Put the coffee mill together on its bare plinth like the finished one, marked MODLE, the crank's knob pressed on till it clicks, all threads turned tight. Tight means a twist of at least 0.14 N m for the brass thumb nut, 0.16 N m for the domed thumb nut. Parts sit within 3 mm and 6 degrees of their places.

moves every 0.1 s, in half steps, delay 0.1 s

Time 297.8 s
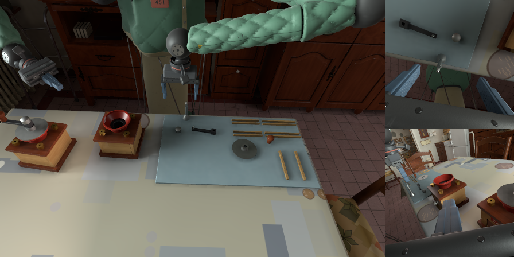C549 R389636411582522447446500416000e292533511 L495649417499600500400499502103e614557409

L523504513
hold
hold
hold
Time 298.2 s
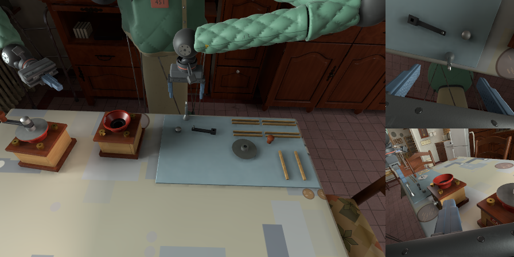C549 R388636410582522447446500416000e292533511 L499650419500600500400500502103e619558413

L504512502500490500460
L504528500500480500460
L504538500500484500460
L502542500500494500460
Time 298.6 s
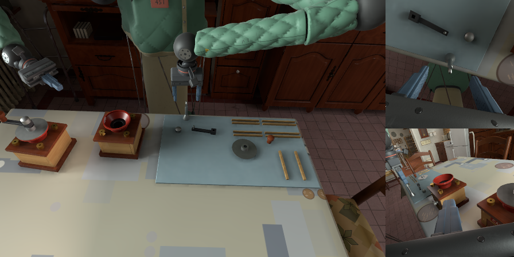C549 R389636411582522447446500416000e292533511 L499654419500600500400500493064e619560412

L500536502500498500470
L500524502
L502510502
hold
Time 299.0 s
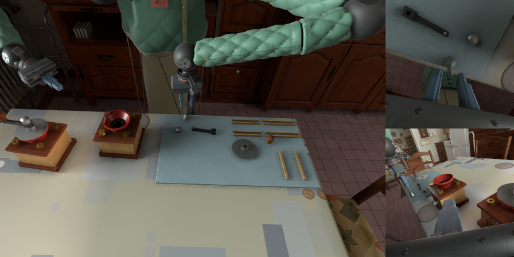C549 R388636410582522447446500416000e292533511 L499662418500600500400500491027e618567411

hold
hold
L500498502500500500474
hold
hold
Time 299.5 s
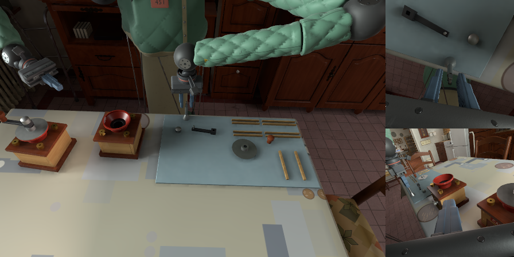C549 R388636411582522447446500416000e292533511 L499662418500600500400500491016e618567411

hold
hold
hold
L498478502
L492458498
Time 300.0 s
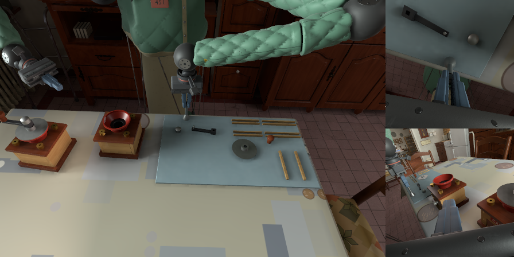C549 R388636410582522447446500416000e292533511 L499661419500600500400500491006e618567411

L475446487500502500500
L453442475500504500500e455460472
L436440466500506502500e438460465
L426440460498506502500
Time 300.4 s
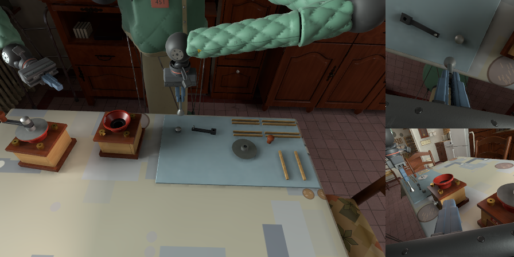C549 R388636411582522447446500416000e292533511 L492650414500600500400500493006e613560408

L424442458498506500500
L424440458500506500500
L424440458500506502500
L424442460500506502500e427472472
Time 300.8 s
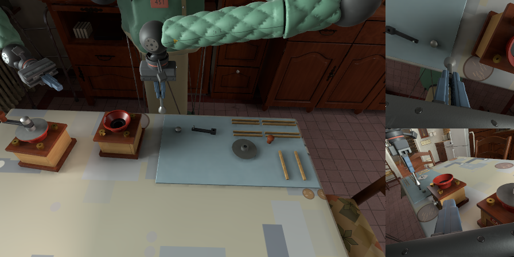C549 R388636410582522447446500416000e292533511 L475638405500600501400500498006e598552401

L422442460498506500500
L424444460498506500500
L430454462
L436462462500504502500
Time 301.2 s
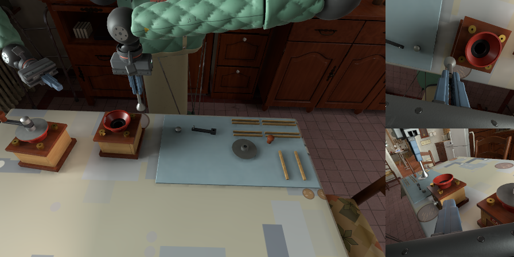C549 R388636411582522447446500416000e293533511 L458626395500600500400500502006e583546395

L444474469e439494483
L451490475498504500500
L459502480498504500500
L469516484
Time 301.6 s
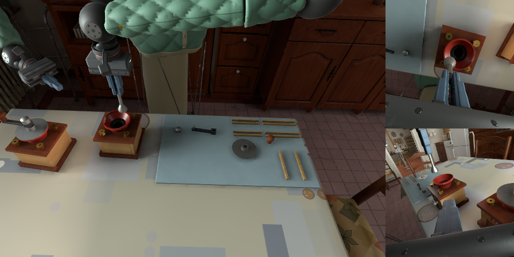C549 R388636410582522447446500416000e292533511 L445622388500600500400500505006e571544391

L477530489500502502500
L484538493
L492534498
L498524500
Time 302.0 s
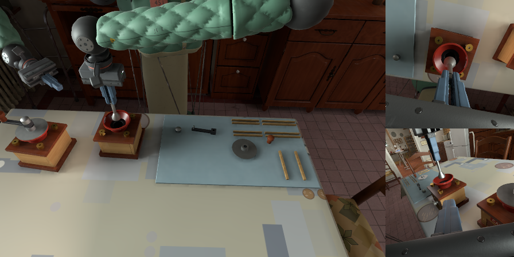C549 R388636410582522447446500416000e292533511 L440630386500600500400500506006e565550389

L502512502
hold
hold
hold
L502510502e488502497
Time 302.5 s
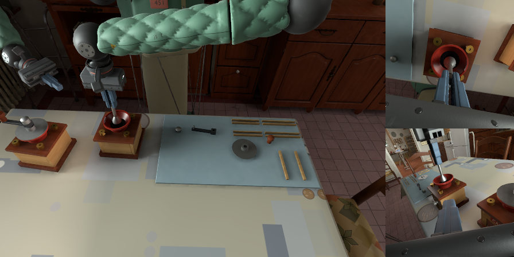C549 R388636411582522447446500416000e292533511 L440633386500600500400500506006e564552389

L502526502e486512495
L500536502
L502538502
L502532504
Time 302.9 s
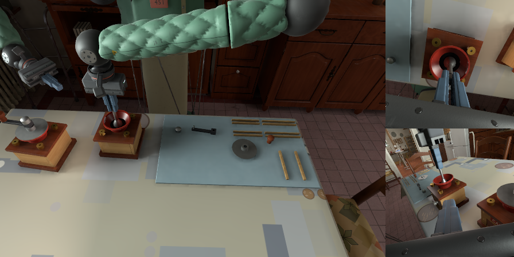C549 R388636411582522447446500416000e292533511 L440638385500600500400500506006e564554388

L502518504
L500506504
hold
hold
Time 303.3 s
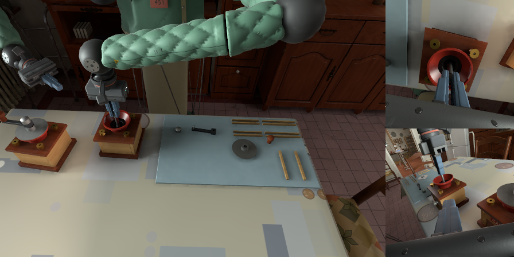C549 R389636411582522447446500416000e292533511 L440643386500600500400500506006e563557388

L502500502500500500500
L502500502500500500524
hold
hold
hold
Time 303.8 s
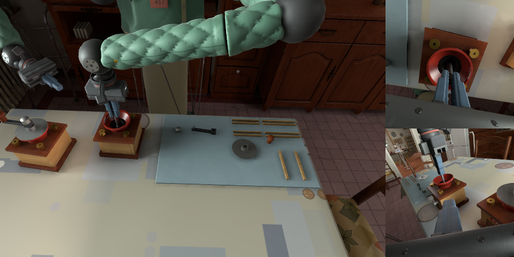C549 R388636411582522447446500416000e292533511 L440643386500600500400500506017e563557388

L502494502
L504476502
L508458502
L516450503
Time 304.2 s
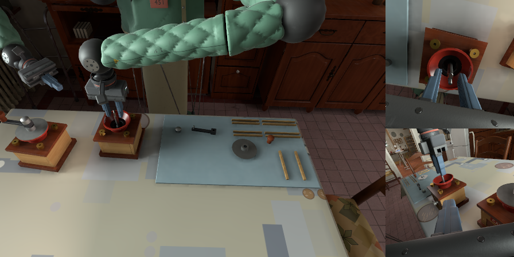C549 R388636410582522447446500416000e292533511 L440642386500600500400500506030e563557388

L524450501e518470509
L536458500e528478509
L548466499e539486512
L558482499e549492515
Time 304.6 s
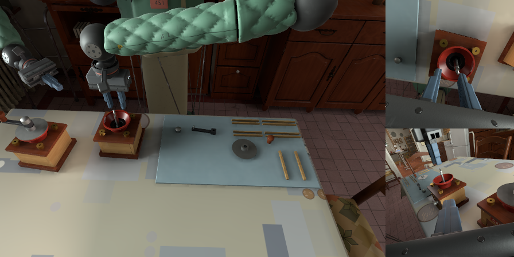C549 R388636411582522447446500416000e292533511 L445632385500600500400500506030e569551390

L566494498
L576504498
L588518497500498500500
L596528497e580518530
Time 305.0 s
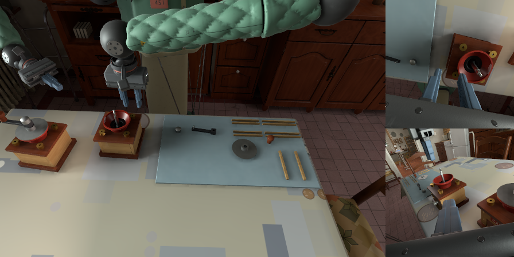C549 R388636410582522447446500416000e292533511 L460631384500600500400500506030e583550394

L598534497e576518532
L602538498500498498500e580522536
L602540498e580524540
L602540496e578524544
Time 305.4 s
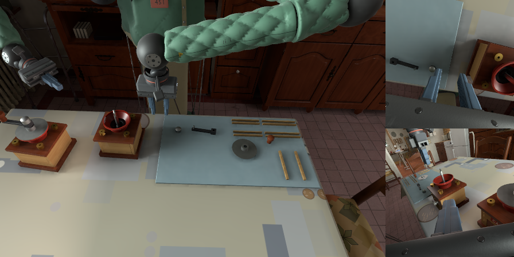C549 R389636411582522447446500416000e292533511 L481638383500600500400500505030e602553403

L600538495500498500500e580526548
L602538498e577526552
L602538498e571522554
L602540496e569522556
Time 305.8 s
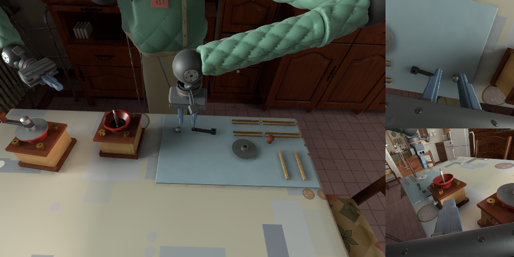C549 R389636411582522447446500416000e292533511 L503648382500600500400500504030e621559414

L600540495e563524555
L600538497500498500500e561522559
L602540498e555520559
L600536495
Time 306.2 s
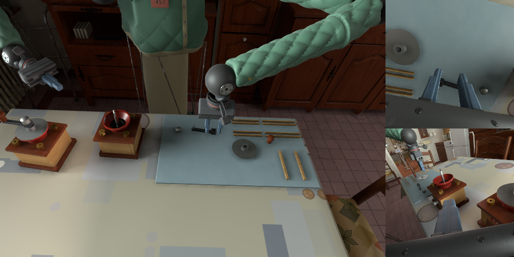C549 R389636411582522447446500416000e292533511 L526657381500600500400500503030e636563428

L598536495
L588534497
L572526498500498498500
L552518499e515506523
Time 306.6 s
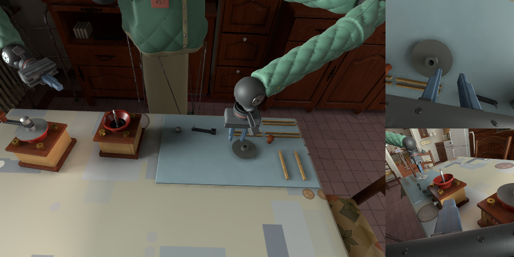C549 R389636411582522447446500416000e292533511 L547665379499600500400499503030e648567442

L532512500e511502515
L516504501e506500506
hold
hold
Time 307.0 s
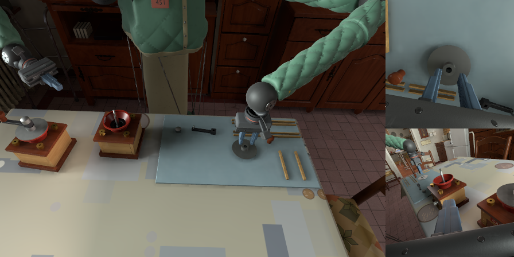C549 R388636411582522447446500416000e292533511 L555669379500600500400500502030e651568446

hold
L502496502500500500512
hold
hold
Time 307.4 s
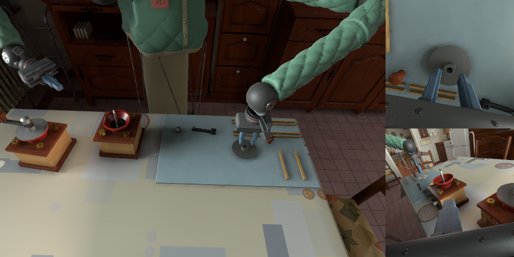C549 R389636410582522447446500416000e292533511 L555669379500600501400500502040e651568446

hold
L500502502
L502518502
L504534502
L502536502
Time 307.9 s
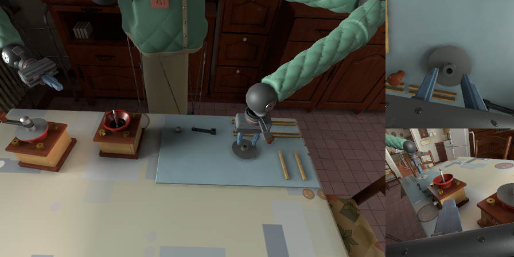C549 R388636411582522447446500416000e292533511 L555670379500600500400500502042e651569446

L500528502
L500514502
hold
L500498502
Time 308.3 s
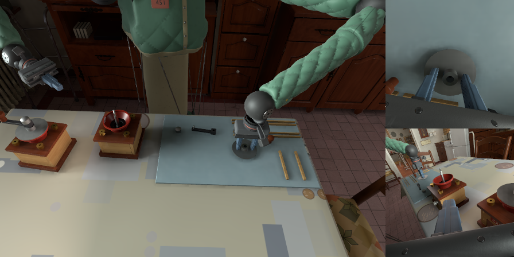C549 R389636410582522447446500416000e292533511 L555677379500600501400500502042e650573445

hold
hold
L502498502
L502498502498500500471
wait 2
